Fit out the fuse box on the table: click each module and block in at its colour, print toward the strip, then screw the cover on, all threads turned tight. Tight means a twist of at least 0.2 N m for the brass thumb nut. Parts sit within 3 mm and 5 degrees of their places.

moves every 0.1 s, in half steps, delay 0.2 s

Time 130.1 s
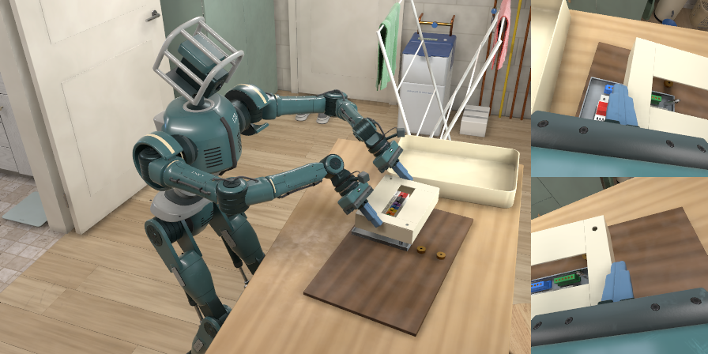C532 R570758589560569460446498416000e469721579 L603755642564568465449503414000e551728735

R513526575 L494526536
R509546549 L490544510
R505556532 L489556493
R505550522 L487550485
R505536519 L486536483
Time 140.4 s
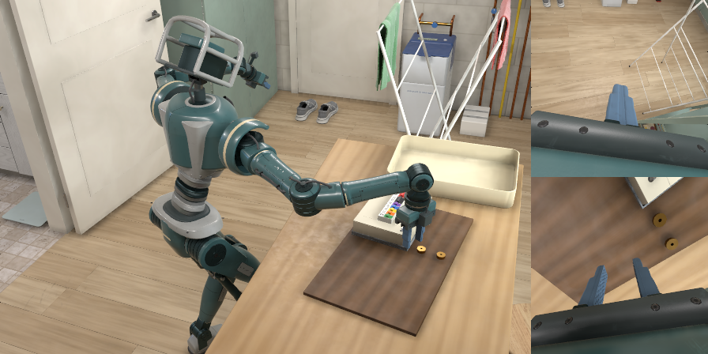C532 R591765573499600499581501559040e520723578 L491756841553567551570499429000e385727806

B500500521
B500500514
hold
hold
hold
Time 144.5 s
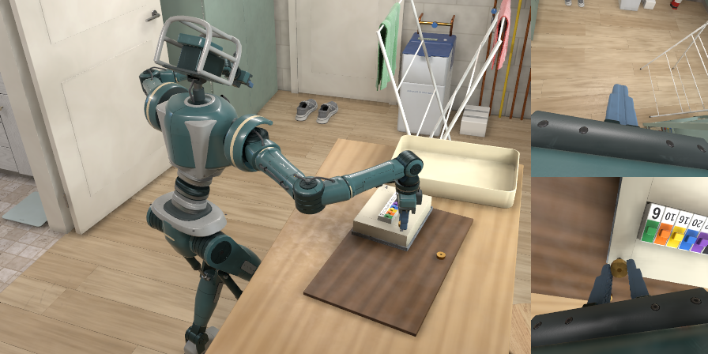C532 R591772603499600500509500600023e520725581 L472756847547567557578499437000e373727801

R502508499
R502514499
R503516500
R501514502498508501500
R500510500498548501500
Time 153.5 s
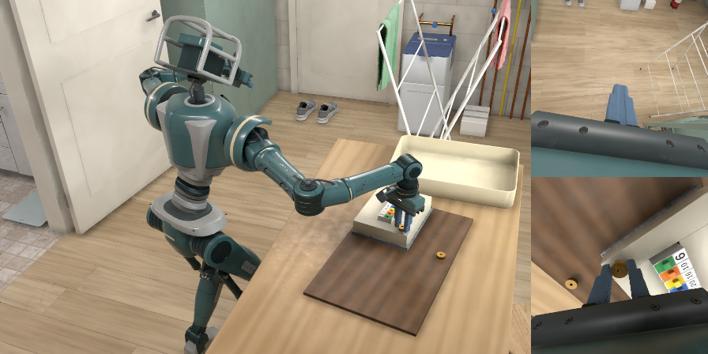C532 R590775603499600500432500574024e520727581 L472756847547567557578499437000e373727801

R501500502502376499500e500496500
R500500500500376497500
R499500498502376499500e497506500
R499500498502374499500
R500500500502376499500
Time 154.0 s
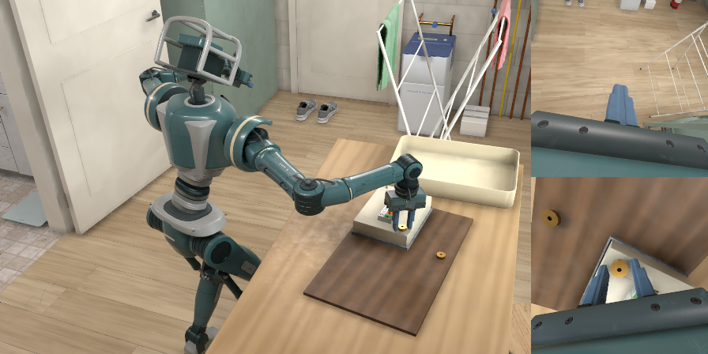C532 R591775604499600500401499484033e520726581 L472756847547567557578499437000e373727801

R500502500502374499500e500498500
R501500502502376499500
R500500500502374499500
R500500500500374497500e500502500
R500500500500376497500
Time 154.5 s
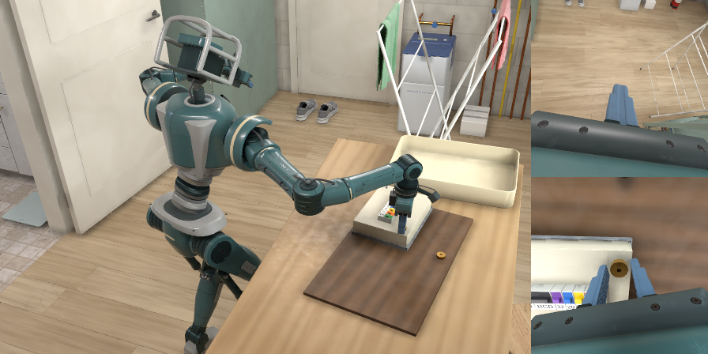C532 R590775603499600500482500402033e520726581 L472756847547567557578499437000e373727801

R500500500502376499500
R500500500502376499500e500500500
R500500500502376499500
R500500500502376499500
R500500500502374499500e500498500
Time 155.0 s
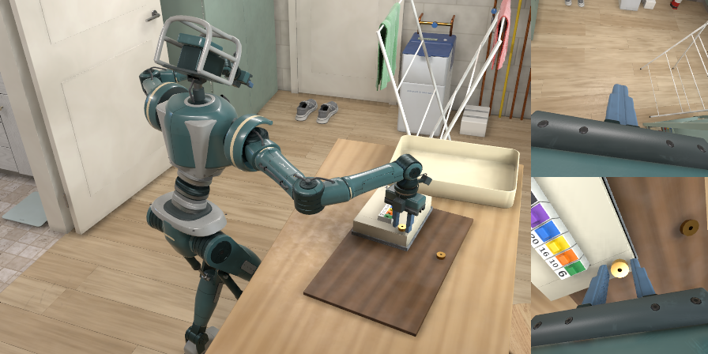C532 R591775604499600500581501442033e520726581 L472756847547567557578499437000e373727801

R500500500502374499500
R500500500502376499500e500500500
R500500500502376499500
R500500500502374499500e501504502
R500500500500392500482
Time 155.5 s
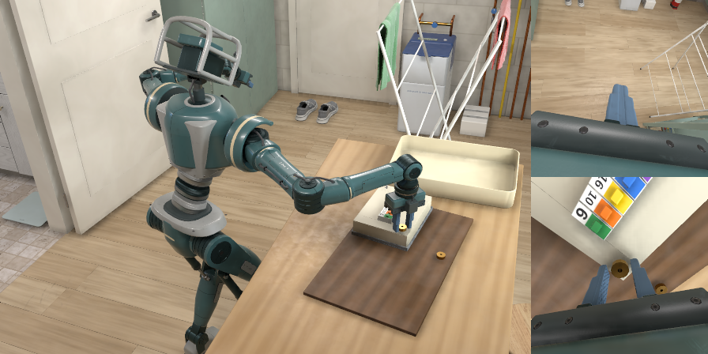C532 R590775603499600500588501547033e520725581 L472756847547567557578499437000e373727801

R500500500500476500500
R500502500498566501500
R500500500498614501500e497506500
R500500500498624501500
R500500500498624501500
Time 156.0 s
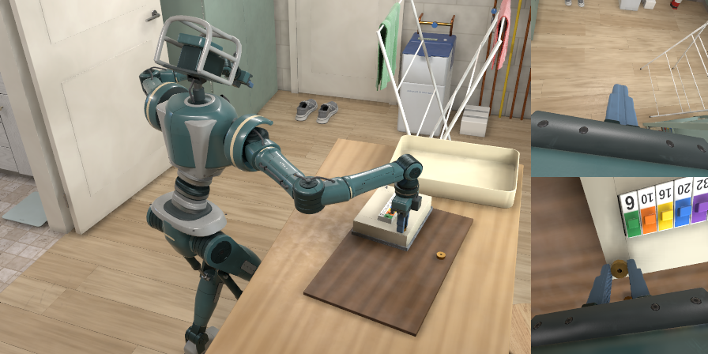C532 R590775604499600500559501581024e520725581 L472756847547567557578499437000e373727801

R499500498498626501500e500502500
R499500498498624501500
R499500498497626503500
R499500498498624504500e501504502
R499500498500624503500
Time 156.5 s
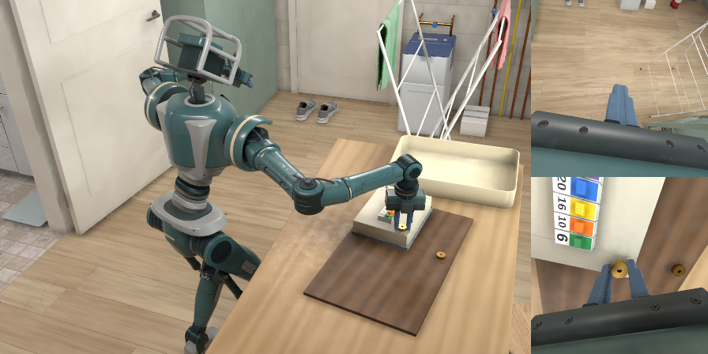C532 R591775603499600501598501482023e520726581 L472756847547567557578499437000e373727801

R497500500500624503500
R497500500500626503500e500500500
R497500500500626503500
R497500500500624503500e504504502
R497500500498624504500
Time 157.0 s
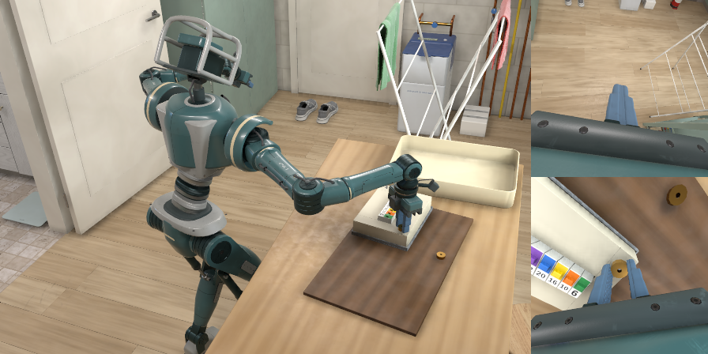C532 R591775603500600500527500404023e519726581 L472756847547567557578499437000e373727801

R498500501498626504500e505502503
R498500501500624503500
R498500501500624503500e501506502
R498500501500624503500
R498500501500626503500
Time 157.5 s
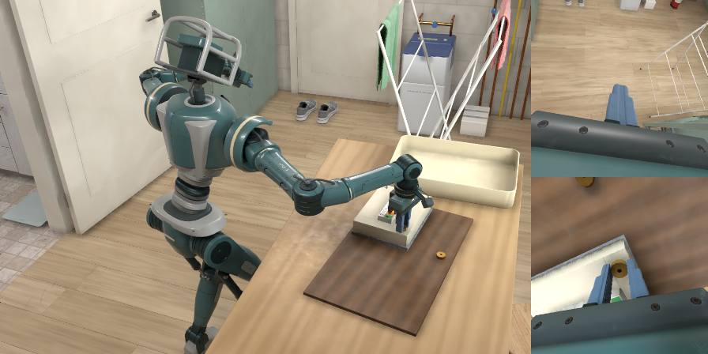C532 R591775603499600500425500434023e520726581 L472756847547567557578499437000e373727801

R498500501500624503500e504502502
R498500501498624504500
R498500501498624504500
R498500501500618503500e501504502
R498500501501574502500
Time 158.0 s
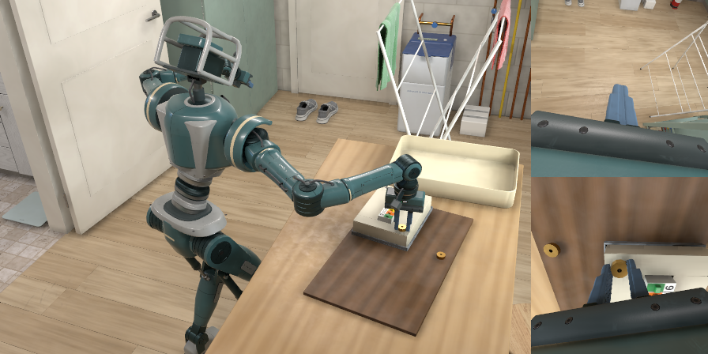C532 R591775603500600500404500528023e519727581 L472756847547567557578499437000e373727801

R500500500501530502500
hold
hold
R498500501501450502510
R498500501501400502500
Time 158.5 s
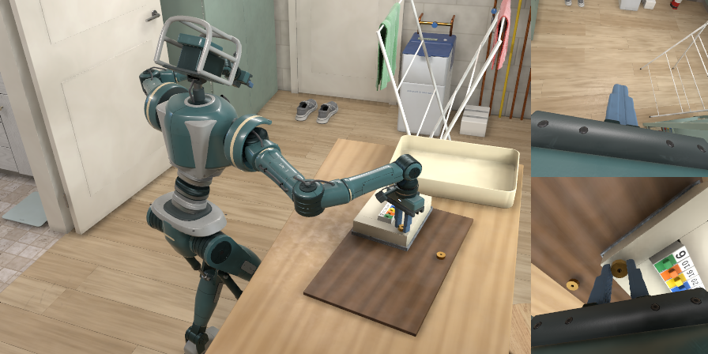C532 R591775603499600500443500582023e520728581 L472756847547567557578499437000e373727801

R500500500502376499500e500500500
R502500499502376499500
R500500500502374499500
R500500500502374499500e500500500
R500500500502376499500
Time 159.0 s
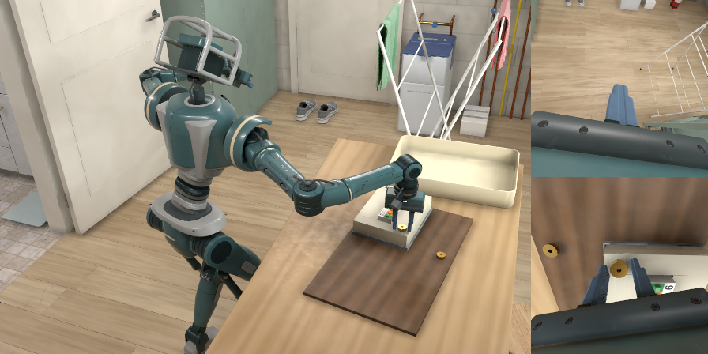C532 R590775603499600500402499517033e520727581 L472756847547567557578499437000e373727801

R500500500502376499500
R500500500502376499500e500498500
R500500500502374499500
R500500500502376499500e497504500
R500500500502376499500
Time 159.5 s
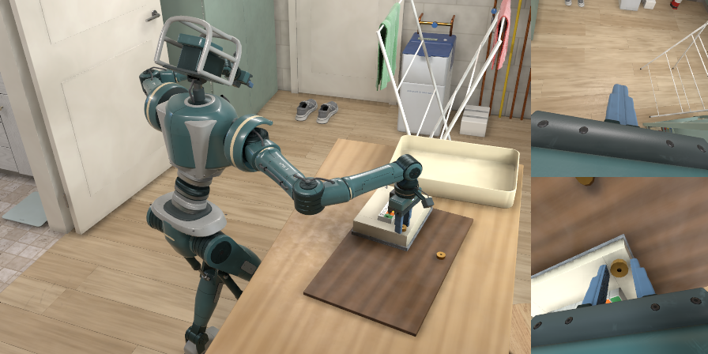C532 R590775604499600500442500419033e520726581 L472756847547567557578499437000e373727801

R500500500502376499500
R500500500500374497500e500502500
R500500500500374497500
R499502498502376499500
R500500500502376499500e500498500
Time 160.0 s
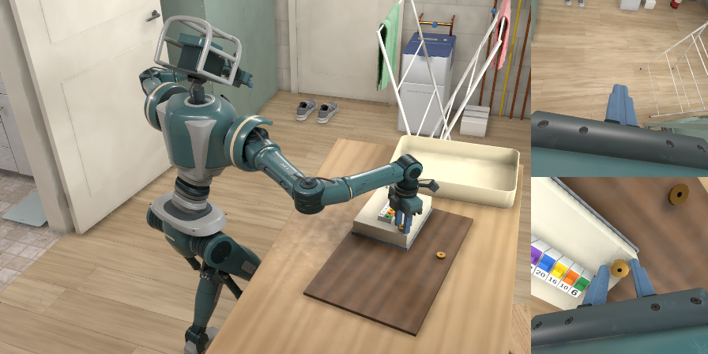C532 R590775604499600500548501413033e520726581 L472756847547567557578499437000e373727801

R500500500502378499500
R500500500502376499500e504502502
R500500500500374500500
R500500500502376499500
R500500500502376499500e500498500
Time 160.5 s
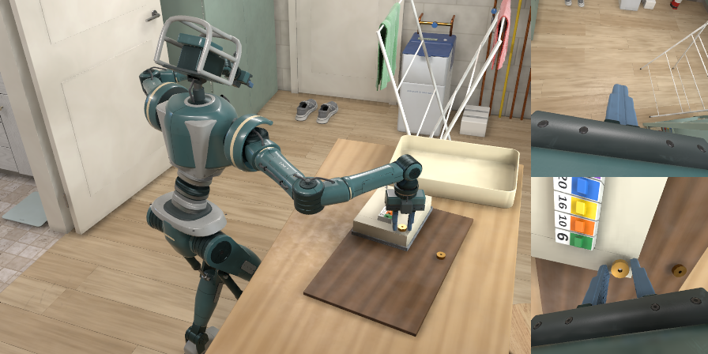C532 R590776603499600500600501505033e520726581 L472756847547567557578499437000e373727801

R500500500502376499500
R500500500502390499482e500502500
R500500500500474500500
R500500500500566500500e500504500
R500500500498616501500
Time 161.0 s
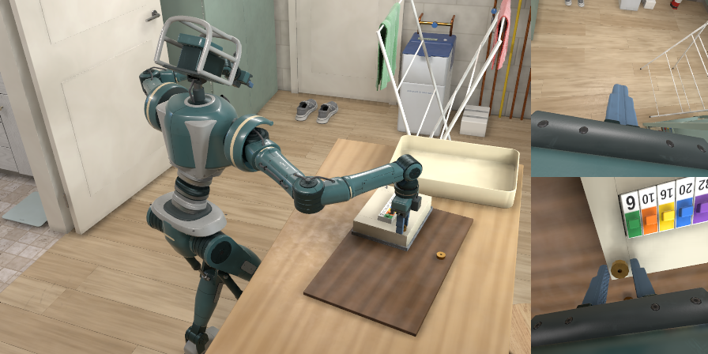C532 R590776603499600500543500590032e520725581 L472756847547567557578499437000e373727801

R500500500498624501500e501506502
R500500500498624501500
R499500498498624501500
R499500498498626501500e500502500
R499500498498624504500
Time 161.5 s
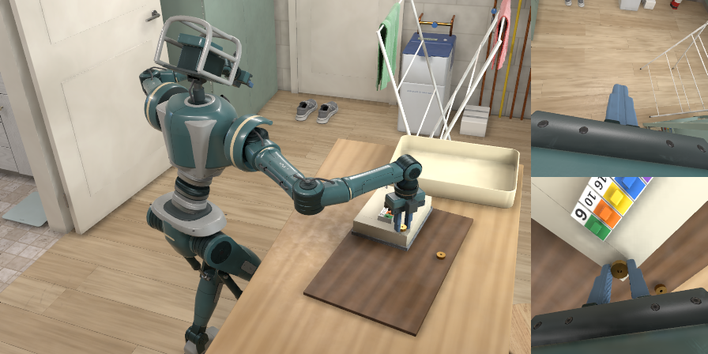C532 R591776604499600500596501527024e520726581 L472756847547567557578499437000e373727801

R499500498498624504500
R499500498500626503500e501504502
R499500498500626503500
R497500500500624503500
R497500500500624503500e500502500
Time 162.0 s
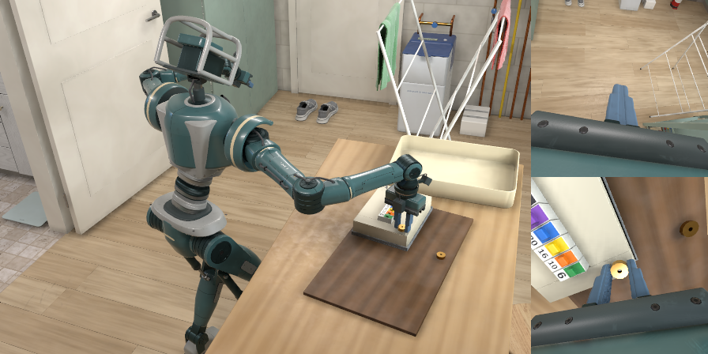C532 R591776604499600500566500425024e520726581 L472756847547567557578499437000e373727801

R497500500500624503500
R497500500500624503500e497506500
R497500500500626503500
R497500500500626503500
R498500501498626504500e501502502
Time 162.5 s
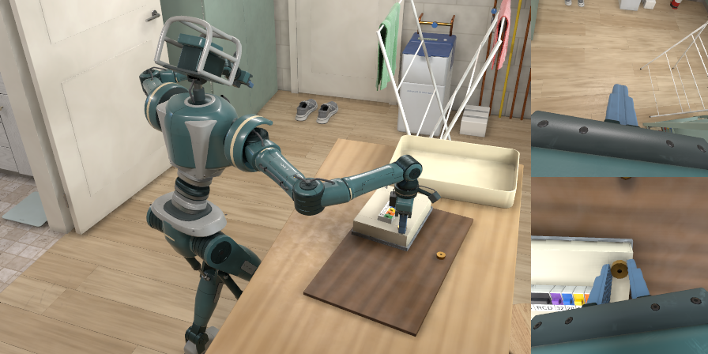C532 R591776603499600500472500404024e520726581 L472756847547567557578499437000e373727801

R498500501498624504500
R498500501498624504500e501506502
R498500501500624503500
R498500501500626503500
R498500501500626503500e501504502
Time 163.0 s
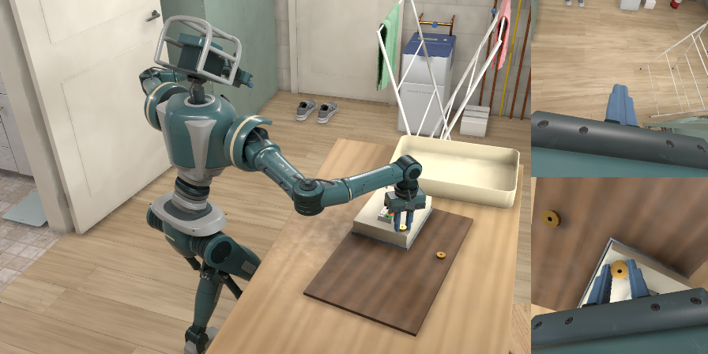C532 R591776603499600500400499494024e520727581 L472756847547567557578499437000e373727801

R498500501500618503500
R498500501500576503500
hold
R500500500501504502500
hold
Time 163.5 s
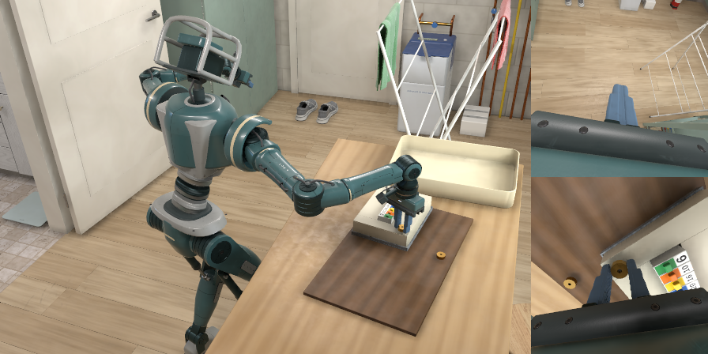C532 R590776603499600500438500578024e520727581 L472756847547567557578499437000e373727801

R501500502501492502510
R501500502503450500509
R500500500502406499500e500504500
R499498498502382499500
R500498500502376499500
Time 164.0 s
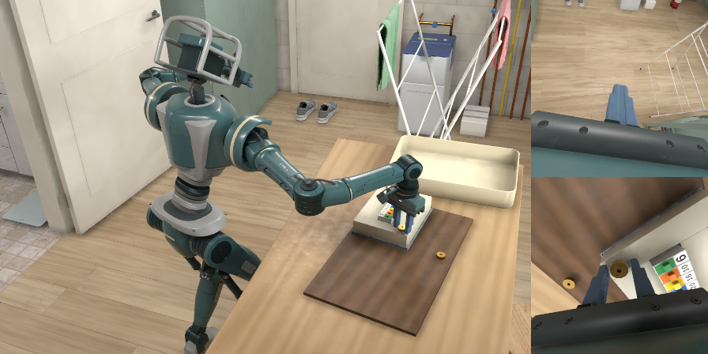C532 R591776604499600500431499573034e520727581 L472756847547567557578499437000e373727801

R500498500502374499500e500498500
R500500500502376499500
R500500500502376499500
R500500500502376499500e500498500
R500500500502376499500
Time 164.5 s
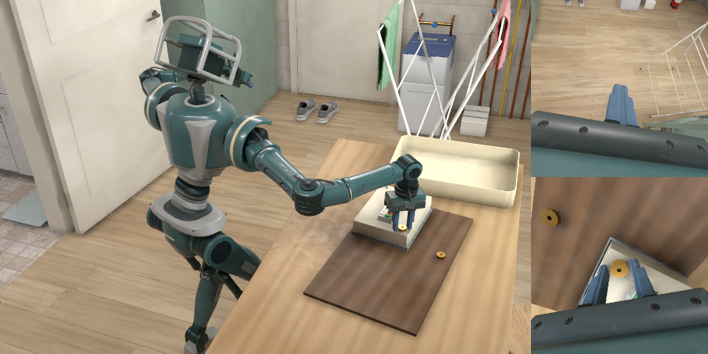C532 R590776603499600500404499472033e520727581 L472756847547567557578499437000e373727801

R500500500502376499500e497504500
R500500500502376499500
R500500500502374499500
R500500500502376499500e500500500
R500498500502376499500
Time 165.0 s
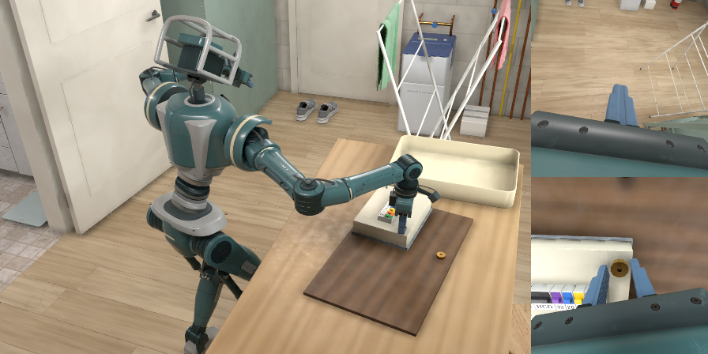C532 R590776603499600500483500401033e520726581 L472756847547567557578499437000e373727801

R500500500502376499500
R500500500502376499500e500498500
R500500500502374499500
R500500500502376499500e497506500
R500500500502376499500
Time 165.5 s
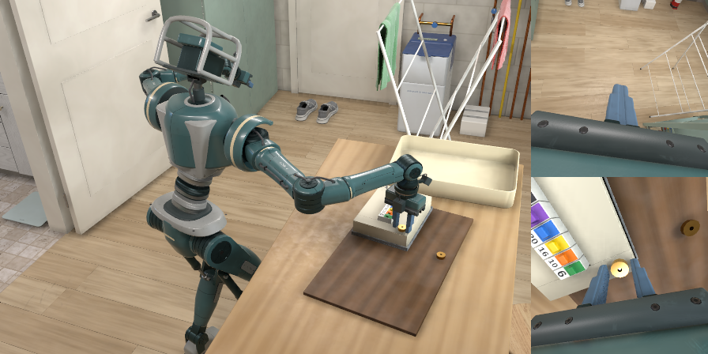C532 R590776603498600500582501442033e520725581 L472756847547567557578499437000e373727801

R500500500502374499500
R500500500502376499500e500500500
R500500500502374499500
R500500500502376499500
R500500500502392499482e500498500
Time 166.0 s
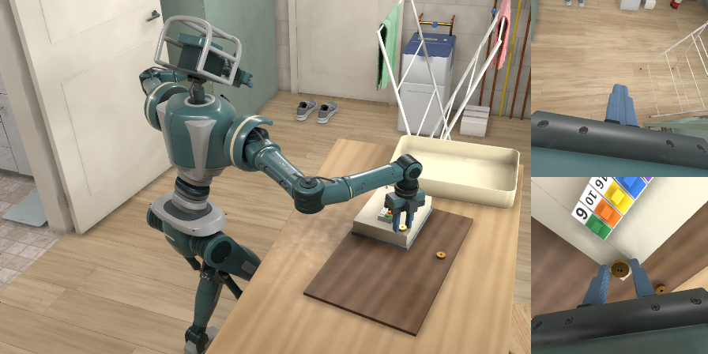C532 R590776603499600500593501538033e520725581 L472756847547567557578499437000e373727801

R500500500500474500500
R500500500498564501500
R500502500498614501500e497504500
R500502500498624501500
R500502500498624501500e504504502
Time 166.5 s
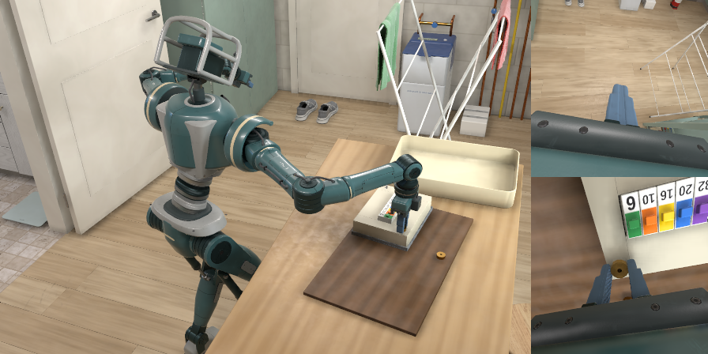C532 R590775604499600500558501581025e520725581 L472756847547567557578499437000e373727801

R499502498498624501500
R499502498498622504500e501506502
R499502498498624504500
R499502498498624504500
R499502498500624503500e500498500
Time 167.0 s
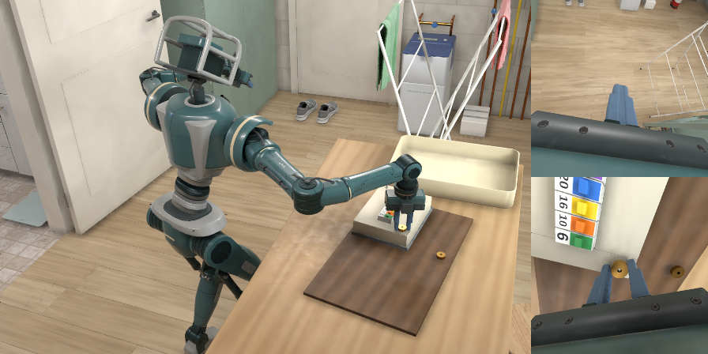C532 R591776604500600501600500496025e519726581 L472756847547567557578499437000e373727801

R499502498500624503500
R497502500500624503500e501508502
R497502500500624503500
R497502500500624503500
R497502500501624504500e504500502
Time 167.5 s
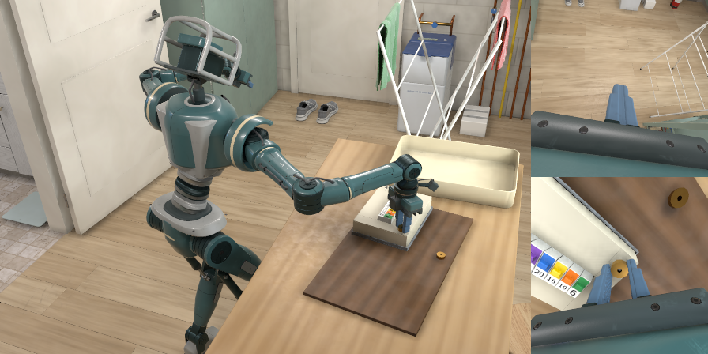C532 R591776603500600500530500405025e519726581 L472756847547567557578499437000e373727801

R497502500501624504500
R497502500500622503500e504504502
R498502501500624503500
R498502501500622503500e501506502
R498502501498622504500
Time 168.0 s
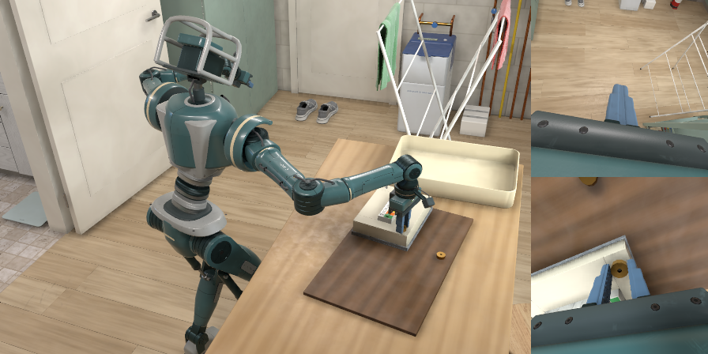C532 R591776603500600500428500431025e520726581 L472756847547567557578499437000e373727801

R498502501498624504500
R498502501500618503500e500500500
R500502500500586500500
R499500498501548502500
R499500498500522503500
